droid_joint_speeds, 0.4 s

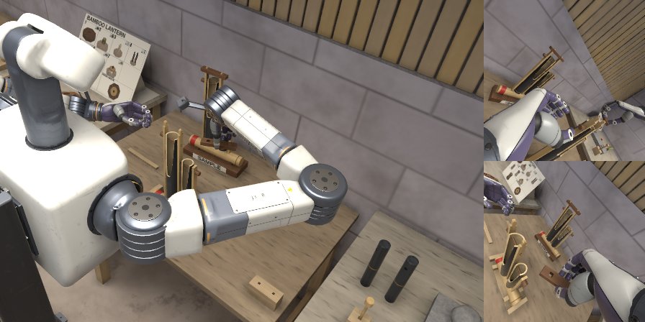R joints 90 37 -84 117 64 -72 53, 510 -34 387, 0 1 -100, 86 51 1, 17, tips 16 30 125, 21 62 125, 3 62 125, -13 72 122, -28 74 109. L joints 37 80 -70 105 25 37 129, 476 247 335, -2 -100 -4, -100 2 1, 30, tips 15 -24 125, 21 -69 125, 3 -69 125, -12 -69 122, -28 -72 110. Torso joints 766. Base. Camera -249 -607 1133, 64 41 -65, 61 -79 10

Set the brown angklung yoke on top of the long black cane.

[0.18, -0.62, 0.05, -0.21, -0.03, -0.57, 0.83, 0.97, 0.000, 0.000, 0.000, 0.000, 0.000, 0.000, 0.000, 0.000, 0.000, 0.000, 0.000, 0.000, 0.000, 0.000, 0.000, 0.00, 0.00, 0.00, 0.00, 0.00, 0.00, 0.00, 0.69, 0.000, 0.000, 0.000, 0.000, 0.000, 0.000, 0.000, 0.000, 0.000, 0.000, 0.000, 0.000, 0.000, 0.000, 0.000, 0.000, 0.000, 0.000, 0.000]
